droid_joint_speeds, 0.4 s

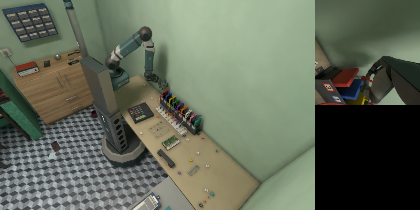R joints 38 46 138 -54 -40, 398 -279 205, 1 -50 -86, 99 -12 9, 1, tips 19 35 107, 18 58 108, 7 45 63. Torso joints 806. Base. Camera -541 -1028 1249, 51 46 -73, 68 -73 1

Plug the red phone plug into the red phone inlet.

[0.01, 0.19, -0.15, -0.07, -0.04, 1.00, 0.000, 0.000, 0.000, 0.000, 0.000, 0.000, 0.000, 0.000, 0.000, 0.000, 0.000, 0.000, 0.000]
